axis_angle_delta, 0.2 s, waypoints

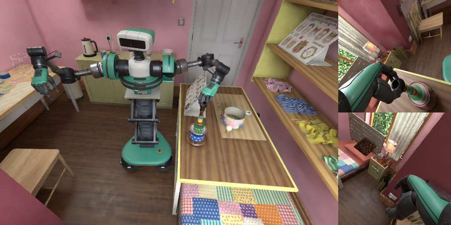R 417 -411 1208, 0 17 -99, 100 10 1, 39, tips 15 10 125, 15 83 126, 6 44 74, -10 40 66, -21 39 59. L 353 423 1123, -1 0 -100, -69 72 1, 24, tips 16 -28 124, 24 -67 125, 6 -67 125, -10 -41 57, -22 -41 51. Base. Camera 1147 173 1705, -77 4 -64, 2 100 3

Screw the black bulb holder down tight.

right position: 0.0 0.0 0.0; gripper: 3.9; thumb: 0.0 0.0 0.0; index: 0.0 0.1 0.0; middle: 0.0 0.0 0.0; ring: 0.0 0.0 0.0; little: 0.1 0.0 0.0
left position: 0.0 0.1 0.0; rotation: -0.01 0.01 -1.00 23.9; gripper: 0.9; thumb: 0.0 -1.4 -0.4; index: -0.2 0.9 -0.2; middle: 0.0 0.8 -0.3; ring: 0.0 -0.1 -0.1; little: 0.1 0.0 0.0
base: 0.0 0.0 0.0
